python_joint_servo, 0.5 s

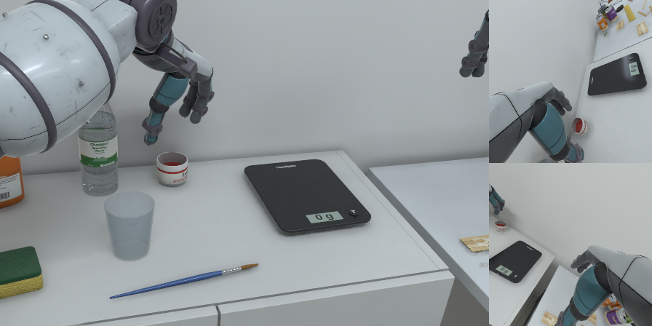R joints 105 60 -37 111 -114 98 -144, 733 -360 274, 0 0 -100, 100 0 0, 119, tips 21 -14 152, 30 130 154, 6 130 155. L joints 117 37 -68 89 71 -68 -4, 904 104 158, 21 13 -97, -64 76 -3, 81, tips 21 -7 154, 30 -109 155, 6 -109 154. Torso joints 288. Camera 37 273 579, 83 -28 -48, -29 -96 7
right.servo_j([1.837, 1.048, -0.640, 1.935, -1.984, 1.716, -2.507])
right.gripper.move(0.119)
right.move_thumb(0.021, -0.014, 0.152)
right.move_index(0.030, 0.130, 0.154)
right.move_middle(0.006, 0.130, 0.155)
left.servo_j([2.048, 0.650, -1.179, 1.555, 1.234, -1.180, -0.076])
left.gripper.move(0.081)
left.move_thumb(0.021, -0.007, 0.154)
left.move_index(0.030, -0.109, 0.155)
left.move_middle(0.006, -0.109, 0.154)
torso.move(0.288)

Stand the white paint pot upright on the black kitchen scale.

right.servo_j([1.837, 1.048, -0.640, 1.935, -1.983, 1.716, -2.506])
left.servo_j([1.997, 0.543, -1.175, 1.337, 1.372, -1.093, -0.581])
left.gripper.move(0.082)
left.move_index(0.030, -0.110, 0.155)
left.move_middle(0.006, -0.110, 0.154)
